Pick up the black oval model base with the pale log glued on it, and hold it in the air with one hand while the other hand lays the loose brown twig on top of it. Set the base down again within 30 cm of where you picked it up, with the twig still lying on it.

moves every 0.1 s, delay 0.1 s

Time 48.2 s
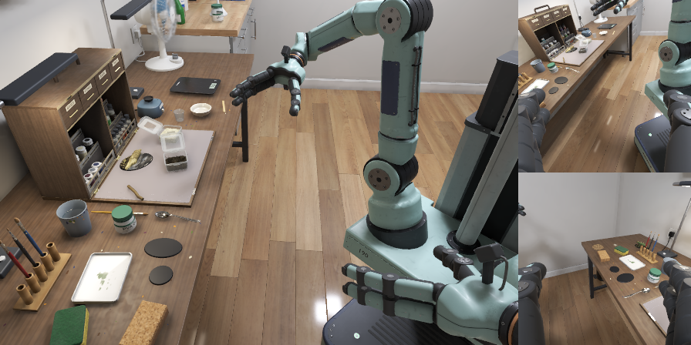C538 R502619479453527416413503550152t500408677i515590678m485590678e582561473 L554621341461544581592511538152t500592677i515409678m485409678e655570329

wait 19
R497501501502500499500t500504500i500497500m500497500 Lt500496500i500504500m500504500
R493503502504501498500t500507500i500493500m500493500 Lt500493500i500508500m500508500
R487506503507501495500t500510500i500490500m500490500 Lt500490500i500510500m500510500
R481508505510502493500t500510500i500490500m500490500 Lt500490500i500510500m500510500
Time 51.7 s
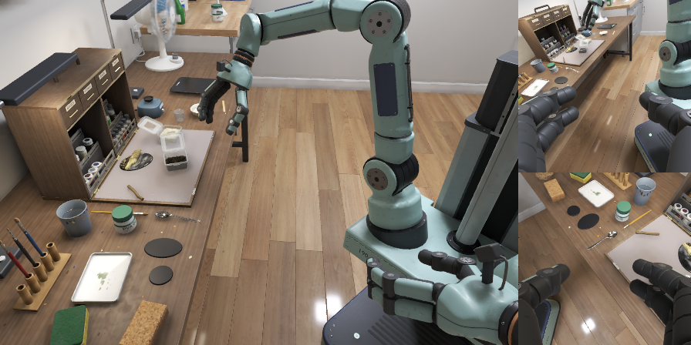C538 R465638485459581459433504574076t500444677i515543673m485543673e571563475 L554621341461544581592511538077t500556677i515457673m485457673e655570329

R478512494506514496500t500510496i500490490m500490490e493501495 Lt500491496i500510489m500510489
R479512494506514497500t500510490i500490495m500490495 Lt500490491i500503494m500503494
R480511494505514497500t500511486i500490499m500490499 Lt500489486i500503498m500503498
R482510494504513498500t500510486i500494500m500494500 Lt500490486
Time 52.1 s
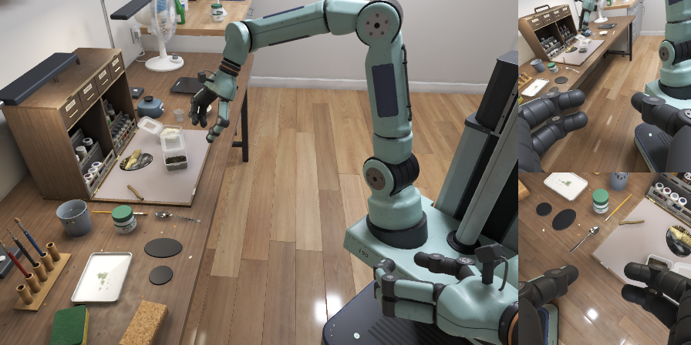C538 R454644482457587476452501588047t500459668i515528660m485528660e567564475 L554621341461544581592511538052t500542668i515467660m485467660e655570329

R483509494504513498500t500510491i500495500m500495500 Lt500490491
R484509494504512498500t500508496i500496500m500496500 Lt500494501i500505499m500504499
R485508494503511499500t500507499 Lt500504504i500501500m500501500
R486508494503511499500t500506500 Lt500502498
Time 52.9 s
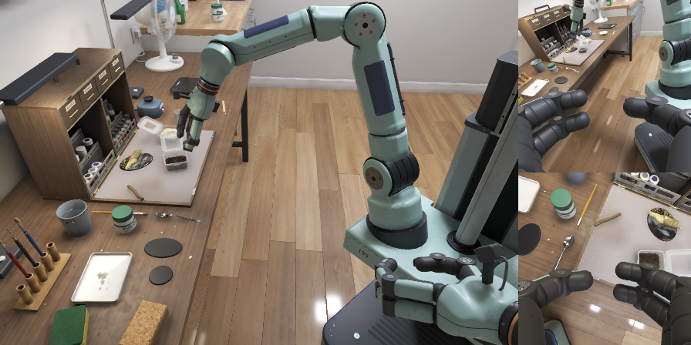C538 R442651479457590497481495598024t500475658i515522660m485522660e558569485 L554621341461544581592511538040t500533659i515471660m485471660e655570329

R486508493502511499500t500502500i500499500m500499500 Lt500499500
R484508493502513499500t500501501i500502501m500502501 Lt500502501
R483509493503514499500
R482510492504515499500
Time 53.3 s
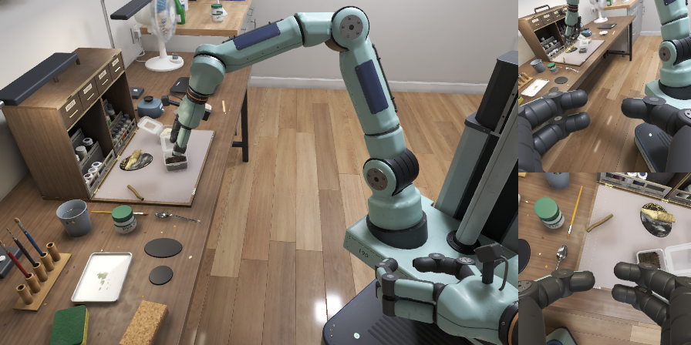C538 R435655476459591508501491600021t500477658i515521660m485521660e548576492 L554621341461544581592511538040t500532659i515470660m485470660e655570329

R480511491504516499500e463524507
R479512491504517499500e461526502
R478513492504517499500
R478512491504517500500
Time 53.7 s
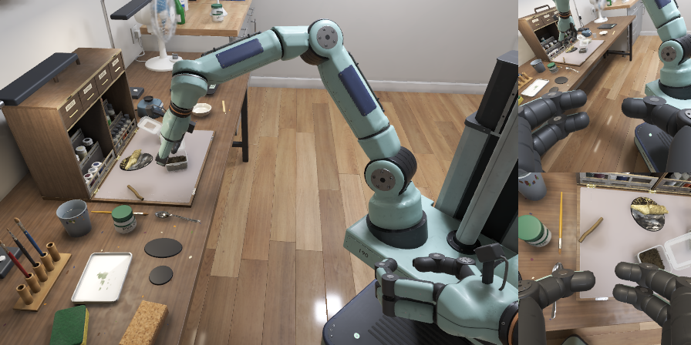C538 R426660472465591522525486596022t500477658i515521660m485521660e531587493 L554621341461544581592511538040t500532659i515470660m485470660e655570329

R478512490504517500500
R479512490504517499500
R479512491504517499500
R478512491504517499500
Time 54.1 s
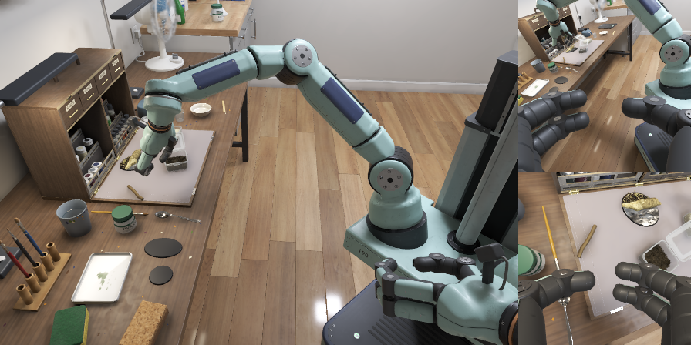C538 R417665468474590535548481586022t500477658i515522660m485521660e516598482 L554621341461544581592511538040t500532659i515470660m485470660e655570329

R478514492503517499500
R479516492503516499500
R481517495504514500500
R483518496504512500500
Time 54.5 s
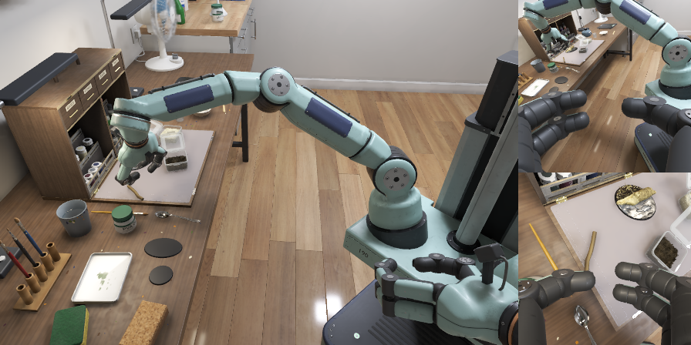C538 R409671466484589543564477573022t500477658i515522660m485521660e503612466 L554621341461544581592511538040t500532659i515470660m485470660e655570329

R487521500503510500500
R490526504502506500500
R493526507501503500500
R496522507
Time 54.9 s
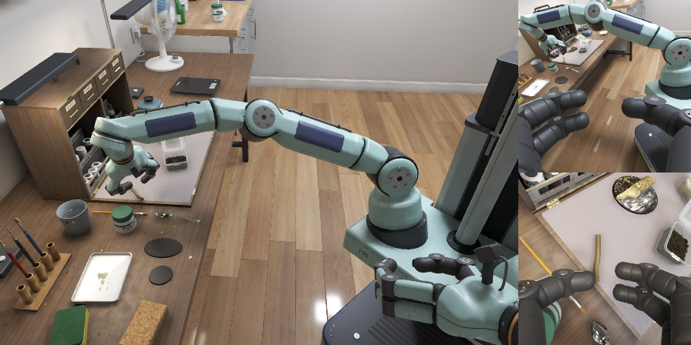C538 R405680466490588547573474563022t500477658i515522660m485521660e497625458 L554621341461544581592511538040t500532659i515470660m485470660e655570329

R498516505
R500510504
R500506502
R500502501
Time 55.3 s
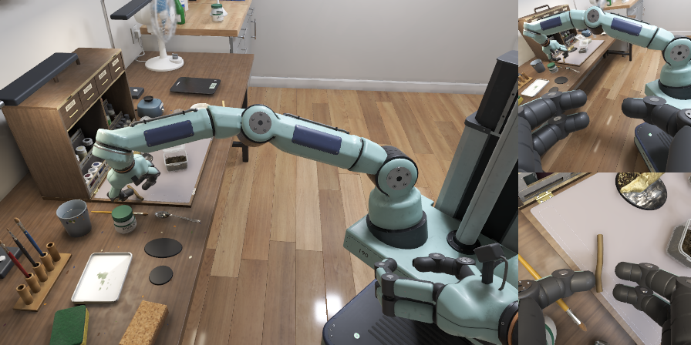C538 R404687468490587548573474563022t500477658i515522660m485521660e496626460 L554621341461544581592511538040t500532659i515470660m485470660e655570329

hold
hold
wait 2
R500502500
R499504501
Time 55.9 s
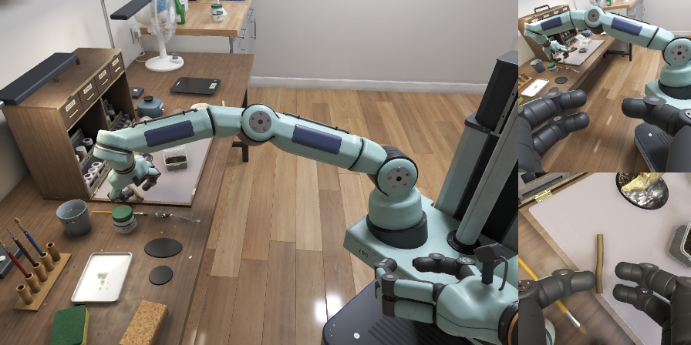C538 R404687469490587547573474563022t500477658i515522660m485521660e496626460 L554621341461544581592511538040t500532659i515470660m485470660e655570329

R499505501
R499505501e500504506
R500505500e500503506
R500505500e501502504
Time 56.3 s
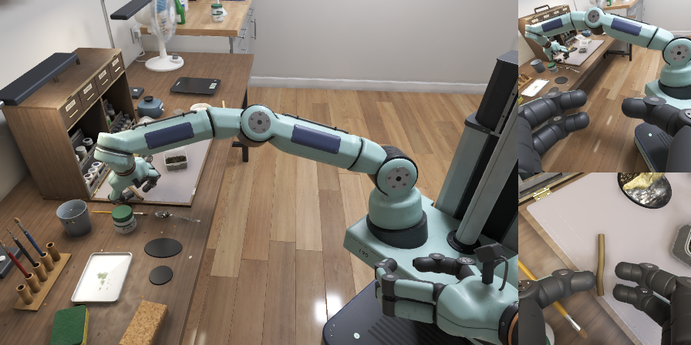C538 R403690469490587547573474563022t500477658i515522660m485521660e496627462 L554621341461544581592511538040t500532659i515470660m485470660e655569329

R500505499e501502502
R500505500e501502501
R500505500
R500504500
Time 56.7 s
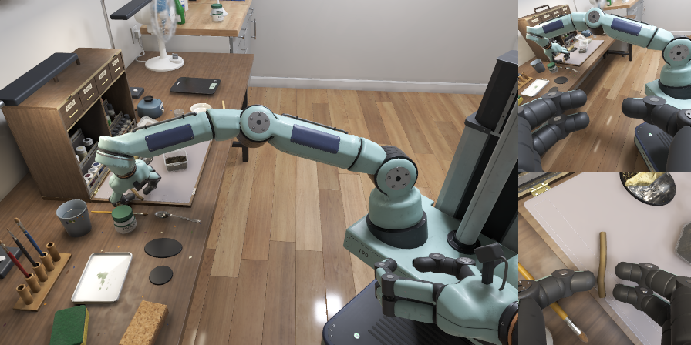C538 R403692469490587547573474563022t500477658i515522660m485521660e495628462 L554621341461544581592511538040t500532659i515470660m485470660e655570329

R500504500
R500504500
R500500500
Rt500499501
hold
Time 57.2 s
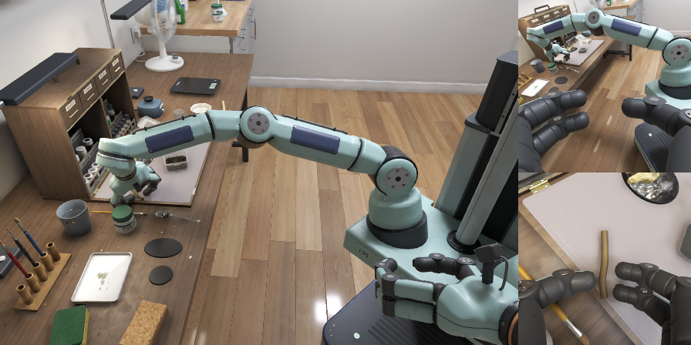C538 R403692469490588547573474563022t500477658i515522660m485521660e495629462 L554621341461544581592511538040t500532659i515470660m485470660e655570329

Rt500499501
Rt500499501
hold
Rt500500501i500499500m500499500
Rt500504500i500496500m500496500
R500501500t500505500i500495500m500495500
Ri500495500m500495500
Rt500503500i500496500m500496500
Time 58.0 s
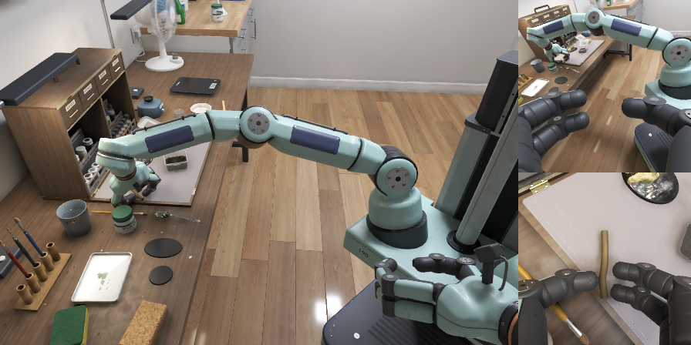C538 R403693469490588547573474563011t500482658i515516660m485516660e495629462 L554621341461544581592511538040t500532659i515470660m485470660e655570329

Rt500499500i500499500m500499500
Rt500501499i500498499m500498499
Rt500503498i500497498m500497498
Rt500503499i500497499m500497499
hold
R500501500t500498502i500501501m500501501
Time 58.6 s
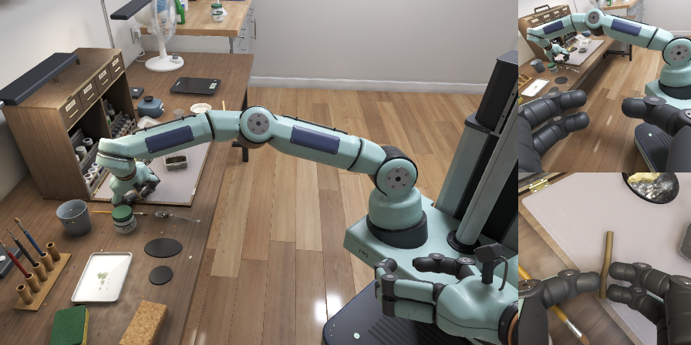C538 R403693469490587547573474563006t500485657i515513659m485513659e495629462 L554621341461544581592511538040t500532659i515470660m485470660e655570329

Ri500498501
Ri500496501
hold
Ri500495500
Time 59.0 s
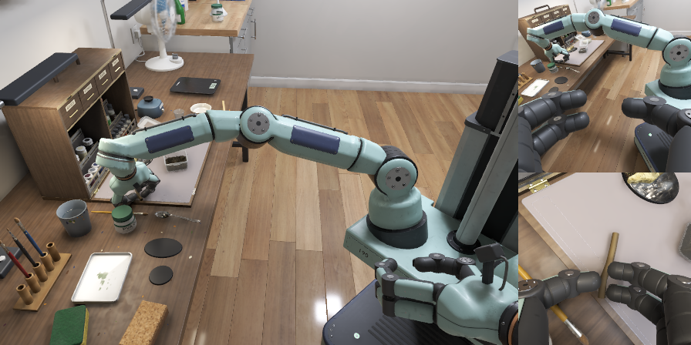C538 R403693469490587547573474563005t500484658i515511660m485513659e495629462 L554621341461544581592511538040t500532659i515470660m485470660e655570329

Rt500501501i500500499m500500501
Rt500503499i500499499m500498500
Rt500505498i500498498m500497499
Rm500496499
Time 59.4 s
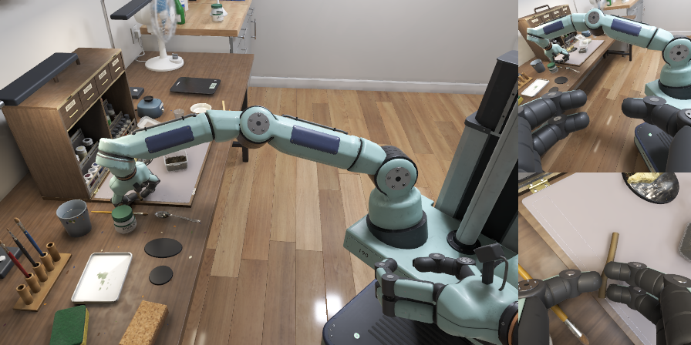C538 R403693469490588547573474563002t500486657i515508659m485513659e495629462 L554621341461544581592511538040t500532659i515470660m485470660e655570329

hold
Ri500499500
Rt500504499
hold
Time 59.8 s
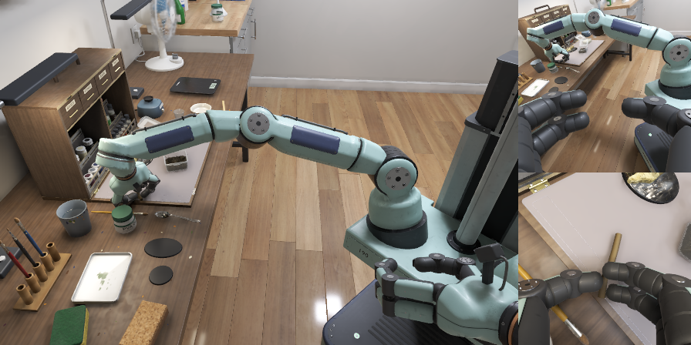C538 R403693469490588547573474563001t500487658i515506658m485513659e495629462 L554621341461544581592511538040t500532659i515470660m485470660e655570329

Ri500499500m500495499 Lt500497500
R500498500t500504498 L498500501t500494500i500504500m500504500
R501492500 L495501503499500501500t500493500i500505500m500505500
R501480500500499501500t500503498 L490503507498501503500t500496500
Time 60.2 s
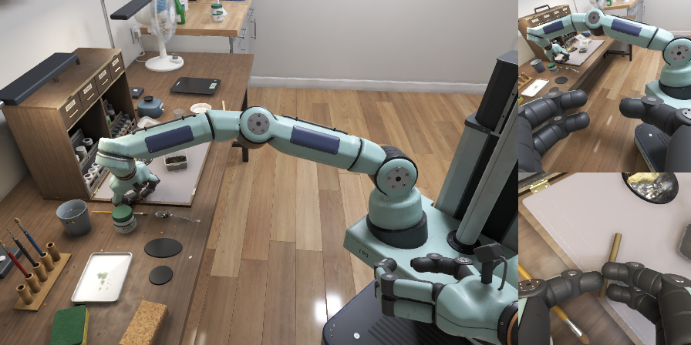C538 R403691469490587547573474563000t500487658i515506658m485514661e495628462 L553622342461545580592512538031t500526659i515473660m485473660e655570329

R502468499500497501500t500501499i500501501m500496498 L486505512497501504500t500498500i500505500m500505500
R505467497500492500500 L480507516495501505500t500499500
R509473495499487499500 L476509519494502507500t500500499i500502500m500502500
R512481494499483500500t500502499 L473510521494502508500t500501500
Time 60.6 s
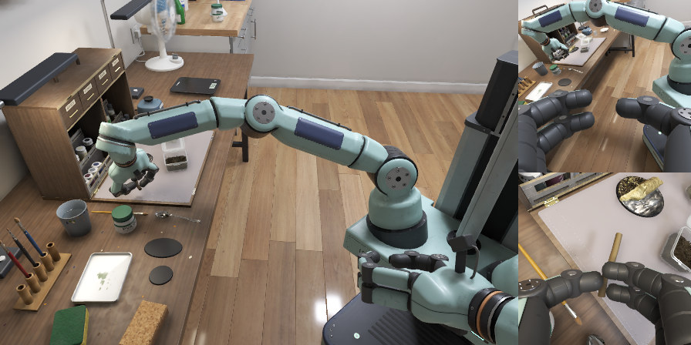C538 R405679468485588546566475571000t500487658i515506659m485513660e500617466 L545624348460547579592521535026t500525659i515477660m485477660e651570330

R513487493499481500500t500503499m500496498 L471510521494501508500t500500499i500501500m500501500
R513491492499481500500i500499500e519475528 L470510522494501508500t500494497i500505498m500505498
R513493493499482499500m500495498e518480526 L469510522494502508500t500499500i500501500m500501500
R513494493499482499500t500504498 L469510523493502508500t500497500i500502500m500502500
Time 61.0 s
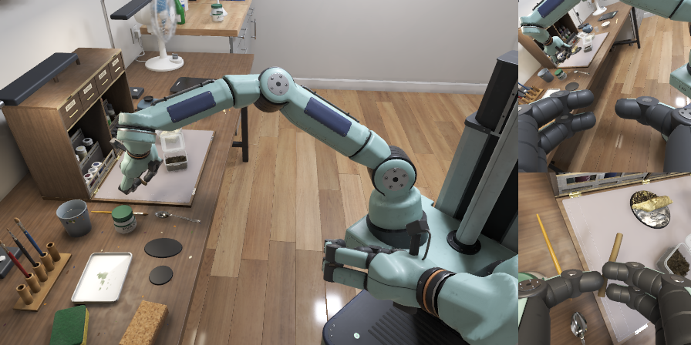C538 R411674464472588538541475588000t500487659i515506659m485513661e508606477 L531630358457549576589535528021t500523657i515479659m485479659e643571331

R513494493498481500500i500499499m500494497 L470510522493501509500t500502502i500498501m500498501
R513495493498481500500t500505497 L471510523493501509500
R512495493499481499500i500498499 L470511522494501508500
R511496493499481499500i500499500 L469511522494502508500
